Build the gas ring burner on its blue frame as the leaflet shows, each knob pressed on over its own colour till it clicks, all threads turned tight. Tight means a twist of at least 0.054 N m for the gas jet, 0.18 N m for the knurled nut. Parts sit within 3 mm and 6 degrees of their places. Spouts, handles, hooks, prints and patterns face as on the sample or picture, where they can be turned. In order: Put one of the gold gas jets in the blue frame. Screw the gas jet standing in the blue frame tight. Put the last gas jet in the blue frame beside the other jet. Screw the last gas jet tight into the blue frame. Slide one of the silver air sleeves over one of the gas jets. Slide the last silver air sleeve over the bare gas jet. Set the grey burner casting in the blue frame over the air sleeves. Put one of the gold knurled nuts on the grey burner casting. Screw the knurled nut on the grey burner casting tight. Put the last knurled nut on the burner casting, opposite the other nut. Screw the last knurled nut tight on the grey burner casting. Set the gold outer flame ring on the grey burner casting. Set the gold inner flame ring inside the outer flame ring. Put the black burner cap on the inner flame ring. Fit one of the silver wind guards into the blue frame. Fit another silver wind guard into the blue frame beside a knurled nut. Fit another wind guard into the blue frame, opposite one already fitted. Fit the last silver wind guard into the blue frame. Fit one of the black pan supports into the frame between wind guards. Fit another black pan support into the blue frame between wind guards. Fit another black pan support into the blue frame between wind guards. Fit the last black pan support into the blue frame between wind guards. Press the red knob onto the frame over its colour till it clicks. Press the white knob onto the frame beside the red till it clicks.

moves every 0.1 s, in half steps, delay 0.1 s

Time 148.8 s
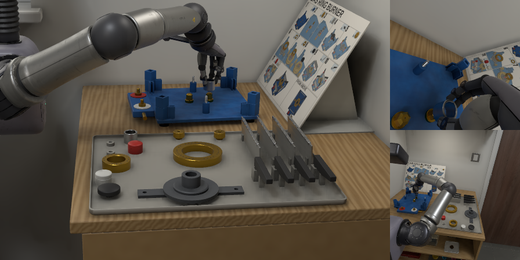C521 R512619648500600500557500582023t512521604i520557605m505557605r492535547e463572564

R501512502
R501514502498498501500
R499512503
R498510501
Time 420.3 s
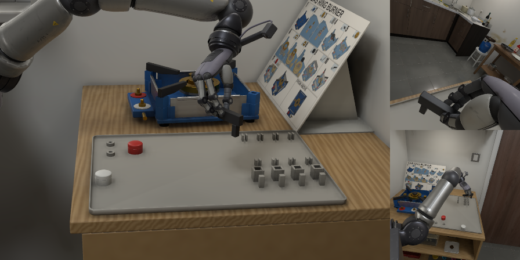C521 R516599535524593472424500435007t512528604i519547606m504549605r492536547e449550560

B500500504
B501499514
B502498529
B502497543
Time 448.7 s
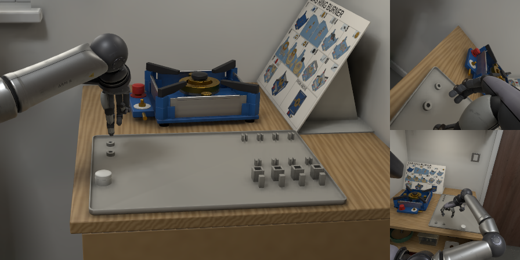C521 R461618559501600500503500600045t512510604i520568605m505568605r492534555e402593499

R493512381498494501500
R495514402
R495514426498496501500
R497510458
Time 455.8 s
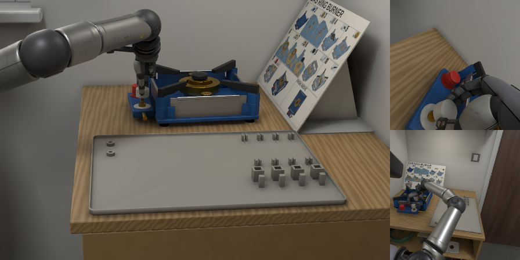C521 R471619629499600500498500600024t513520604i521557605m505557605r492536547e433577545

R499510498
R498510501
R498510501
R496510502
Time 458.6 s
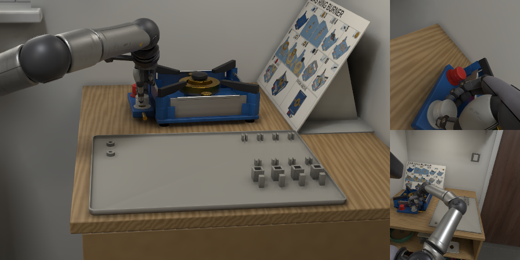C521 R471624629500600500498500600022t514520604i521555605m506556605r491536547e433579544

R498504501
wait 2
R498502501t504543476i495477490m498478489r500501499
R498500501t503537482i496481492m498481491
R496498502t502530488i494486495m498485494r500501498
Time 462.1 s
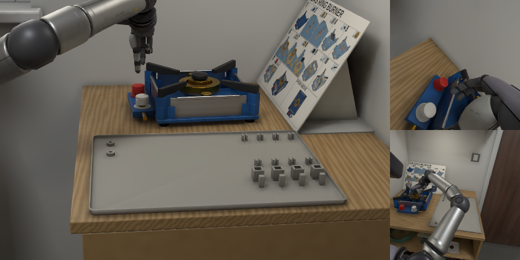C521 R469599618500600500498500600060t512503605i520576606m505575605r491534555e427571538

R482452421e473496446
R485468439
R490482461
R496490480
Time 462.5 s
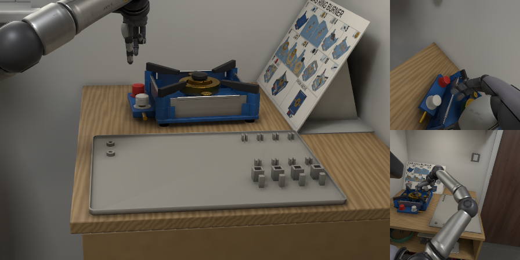C521 R466592607500600501498499600060t512503605i520576606m505575605r491534555e424571532

hold
hold
hold
hold
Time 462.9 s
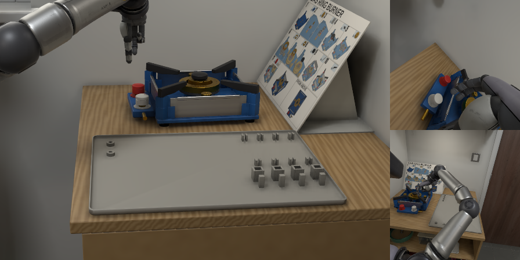C521 R466592605500600500498500600060t512503605i520576606m505575605r491534555e423571530

hold
hold
hold
hold
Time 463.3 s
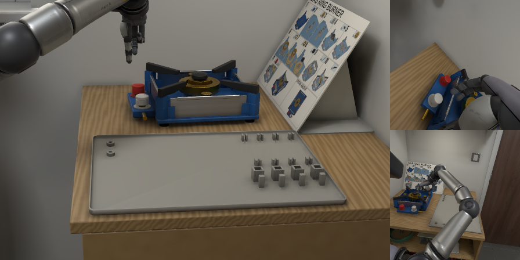C521 R466592605500600500498500600060t512503605i520576606m505575605r491534555e423571530

hold
hold
hold
hold
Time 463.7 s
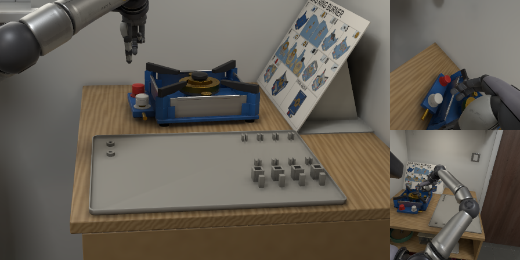C521 R466592605500600500498500600060t512503605i520576606m505575605r491534555e423571530

done
